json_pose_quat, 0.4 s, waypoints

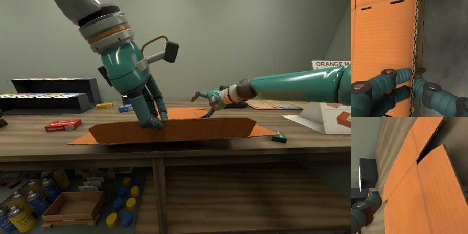R 753 -133 876, 64 60 -48, -23 -45 -86, 66, tips 0 -42 145, 12 41 146, -12 41 146. L 431 22 950, 26 -33 -91, -96 0 -27, 0, tips 0 10 142, 12 -4 145, -12 -4 145. Base. Head -2 23. Camera 200 -4 1055, 92 -4 -38, -4 -100 0
{"right": {"position": [0.753, -0.133, 0.876], "rotation": [0.446, -0.817, 0.272, -0.243], "gripper": 0.066, "thumb": [0.000, -0.042, 0.145], "index": [0.012, 0.041, 0.146], "middle": [-0.012, 0.041, 0.146]}, "left": {"position": [0.431, 0.022, 0.950], "rotation": [0.021, 0.674, -0.707, 0.213], "gripper": 0.000, "thumb": [0.000, 0.010, 0.142], "index": [0.012, -0.004, 0.145], "middle": [-0.012, -0.004, 0.145]}, "base": [0.000, 0.000, 0.000], "head": [-0.041, 0.393]}

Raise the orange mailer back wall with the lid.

{"right": {"position": [0.745, -0.132, 0.882], "rotation": [0.465, -0.811, 0.203, -0.290]}, "left": {"position": [0.413, 0.022, 0.881], "rotation": [-0.028, 0.657, -0.706, 0.263], "thumb": [0.000, -0.007, 0.133], "index": [0.012, 0.011, 0.137], "middle": [-0.012, 0.009, 0.138]}}
